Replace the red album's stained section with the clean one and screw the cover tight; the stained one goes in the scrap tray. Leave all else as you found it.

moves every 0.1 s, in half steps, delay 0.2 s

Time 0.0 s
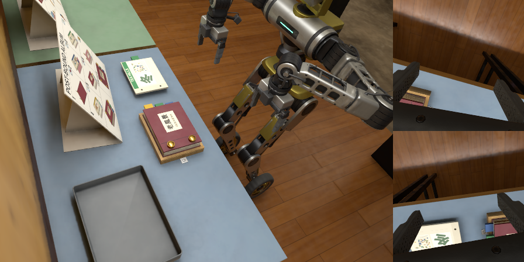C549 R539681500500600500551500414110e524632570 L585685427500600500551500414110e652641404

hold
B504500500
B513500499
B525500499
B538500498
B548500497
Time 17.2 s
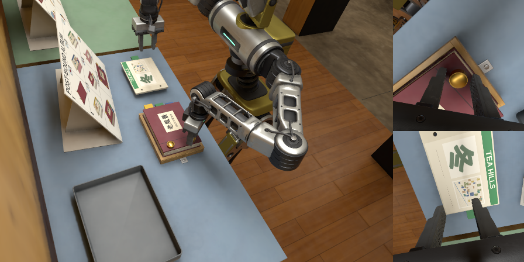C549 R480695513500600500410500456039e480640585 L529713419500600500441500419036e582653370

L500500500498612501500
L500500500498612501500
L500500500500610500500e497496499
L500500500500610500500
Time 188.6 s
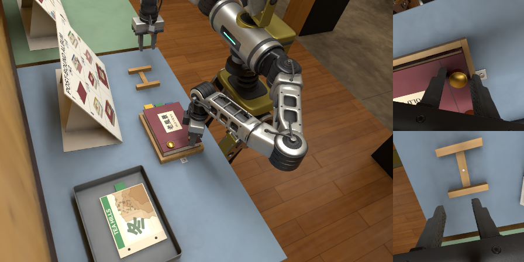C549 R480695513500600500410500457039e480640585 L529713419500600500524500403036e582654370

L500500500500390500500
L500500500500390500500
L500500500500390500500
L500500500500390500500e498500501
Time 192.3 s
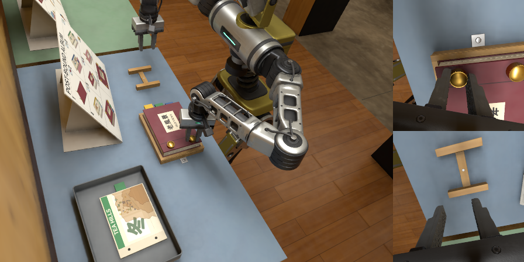C549 R480695513500600500410500457039e480641585 L529713419500600500402500521023e582653370

L499500498498610501500
L499500498500610500500
L499500498500610500500
L499500498500610500500
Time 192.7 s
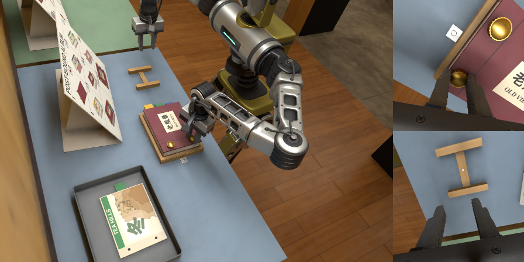C549 R480695513500600500410500457039e480640585 L529713419500600500449500586023e582652370

L499500498500610500500e499494498
L499500498500610500500
L499500498500604500500
L500500500500566500500
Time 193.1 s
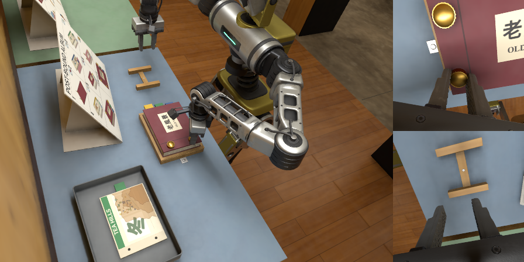C549 R480695513500600500410500457039e480640585 L529713419500600500518500598023e582652370

L500500500
L500500500500506500500
hold
hold
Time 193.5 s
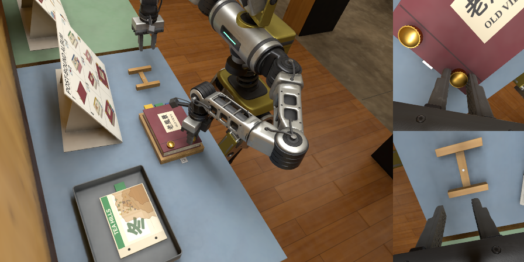C549 R480695513500600500410500457039e480640585 L529713419500600500554500584024e582652370

L500500500500500500512
hold
hold
hold
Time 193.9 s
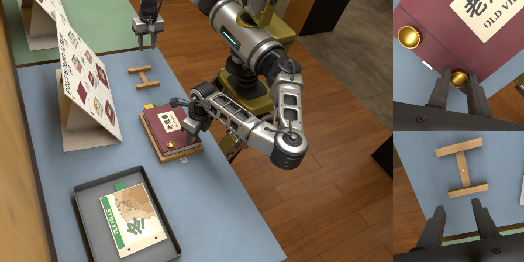C549 R480695513500600500410500457039e480640585 L529713419500600500554500584036e582652370

L500500500500494500500
L500500500500460500500
L500500500500422500500e499498498
L500500500500406500500
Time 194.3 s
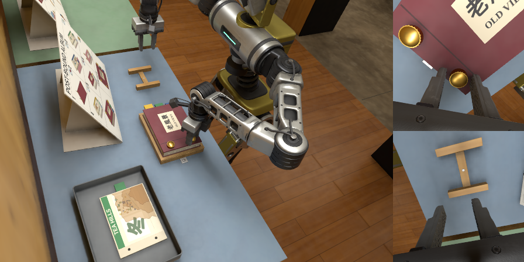C549 R480695513500600500410500457039e480640585 L529713419500600500544500590036e582652370

L500500500500410500500
L500500500500444500500
L500500500500480500500
hold
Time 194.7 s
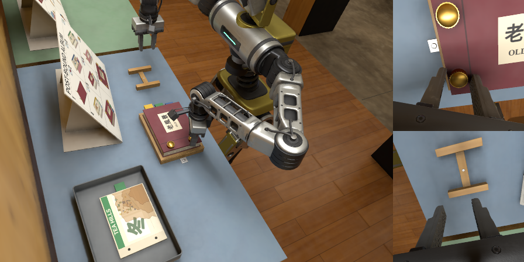C549 R480695513500600500410500457039e480640585 L529713419500600500486500599036e582652370

hold
L500500500498500501480
hold
hold
hold
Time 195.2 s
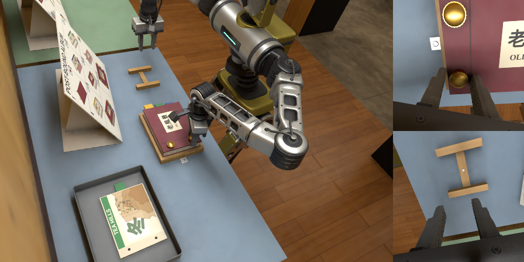C549 R480695513500600500410500457039e480640585 L529713419500600500484500599024e582652370

L499500498500506500500
L499500498500538500500
L500500500500572500500e499494498
L502500499500588500500
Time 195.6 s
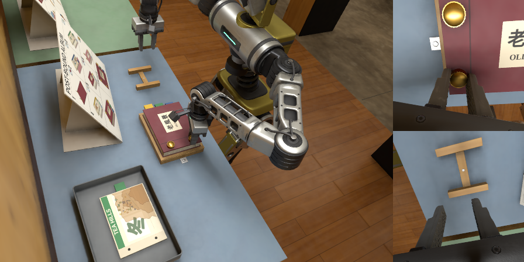C549 R480695513500600500410500457039e480640585 L529713419500600500489500599024e582652370

L500500500500584500500
L500500500500554500500
hold
hold
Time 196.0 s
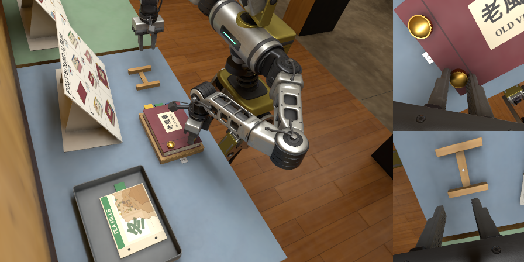C549 R480695513500600500410500457039e480640585 L529713419500600500545500589024e582652370

hold
L500500500500502500514
hold
hold
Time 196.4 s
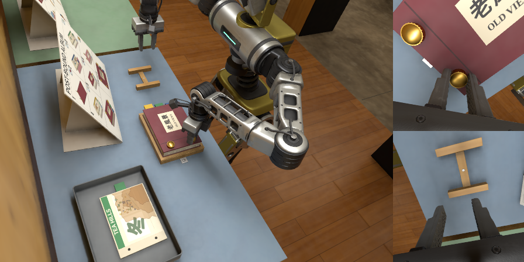C549 R480695513500600500410500457039e480640585 L529713419500600500549500587038e582652370

hold
L500490500
L502472499
L508456493500492500506
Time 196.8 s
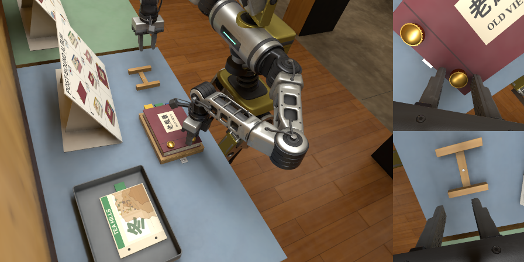C549 R480695513500600500410500457039e480640585 L529713419500600500549500587038e582651370

L518444483500478500500
L525442475500470500509
L528442473500466500500
L528446473499466498506e546478500
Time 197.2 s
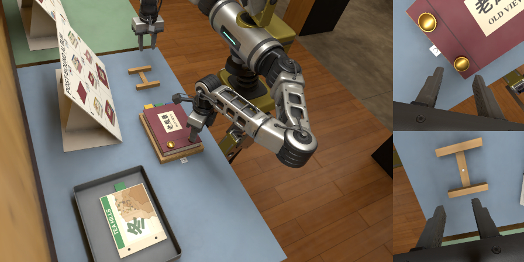C549 R480695513500600500410500457039e480640585 L532701415499600500537500593052e588647370

L528448473499466498500e542482501
L524456477500472500500e534490504
L519468485500480500500e527490503
L511482491500488500500
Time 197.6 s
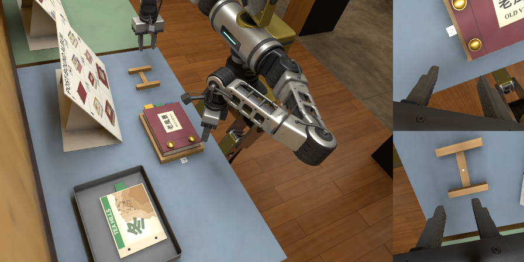C549 R480695513500600500410500457039e480640585 L538690410499600500514500599058e598644370

L504492495
L501498497501498497503
hold
L498502501500500500500
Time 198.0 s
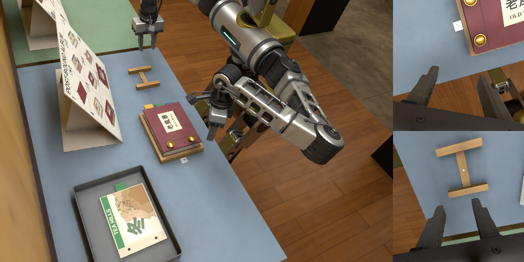C549 R480695513500600500410500457039e480640585 L540687409500600500508500600061e600643370

hold
hold
hold
hold
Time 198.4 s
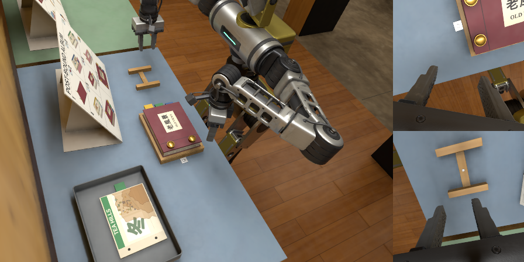C549 R480695513500600500410500457039e480640585 L539688409500600500508500600061e600643370

hold
hold
hold
hold
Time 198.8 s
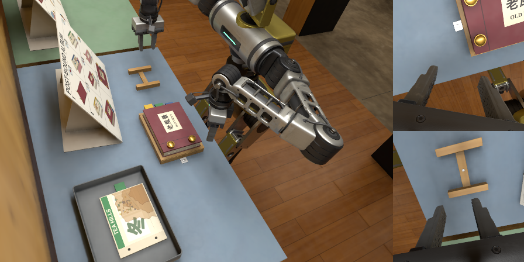C549 R480695513500600500410500457039e480640585 L539688409500600500508500600061e600643370

hold
hold
hold
hold
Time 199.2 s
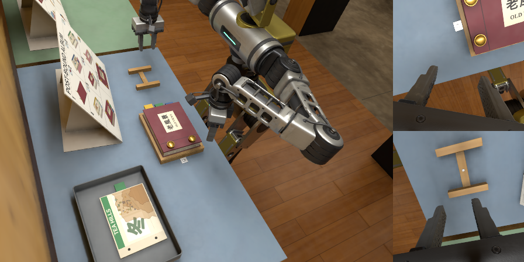C549 R480695513500600500410500457039e480640585 L539688409500600500508500600061e600643370

done
